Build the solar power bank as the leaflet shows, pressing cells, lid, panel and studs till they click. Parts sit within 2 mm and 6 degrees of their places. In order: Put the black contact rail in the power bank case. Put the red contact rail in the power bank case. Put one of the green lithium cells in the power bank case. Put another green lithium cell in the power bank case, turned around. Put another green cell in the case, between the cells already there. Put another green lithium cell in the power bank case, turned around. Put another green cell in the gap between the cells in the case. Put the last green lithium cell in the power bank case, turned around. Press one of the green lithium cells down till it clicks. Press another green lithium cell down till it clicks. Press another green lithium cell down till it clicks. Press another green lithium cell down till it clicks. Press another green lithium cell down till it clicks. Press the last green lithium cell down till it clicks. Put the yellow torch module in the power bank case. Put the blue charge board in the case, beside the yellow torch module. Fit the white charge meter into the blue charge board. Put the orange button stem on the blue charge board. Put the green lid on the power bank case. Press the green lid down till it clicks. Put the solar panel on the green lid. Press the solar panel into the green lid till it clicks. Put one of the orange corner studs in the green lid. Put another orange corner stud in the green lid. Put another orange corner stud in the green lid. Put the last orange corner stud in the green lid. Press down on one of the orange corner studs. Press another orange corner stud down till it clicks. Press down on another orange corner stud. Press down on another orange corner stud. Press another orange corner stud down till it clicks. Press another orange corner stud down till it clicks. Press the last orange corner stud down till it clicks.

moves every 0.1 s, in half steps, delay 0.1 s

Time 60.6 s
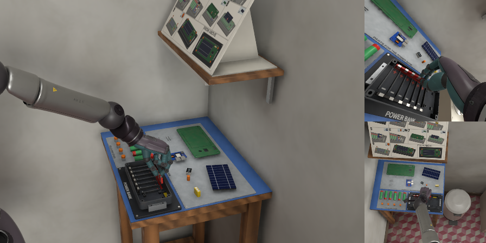C528 R485683511510599486596494528001t515539624i524554626m507555625r490542556l478541551e394587461

R501500498
hold
hold
Rt501505498i499497499m500497499
Rt500501500i500501500m500499500
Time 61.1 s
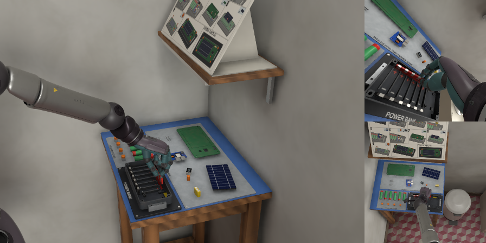C528 R485683511510599486596494528001t515539624i524554626m507555625r490542556l478541551e395587461

Rt500498500i500502500m500502500
Rt500496500i500504500m500504500
Rt500496500i500504500m500505500
Rt500497500i500504500m500503500r500499501l500499501
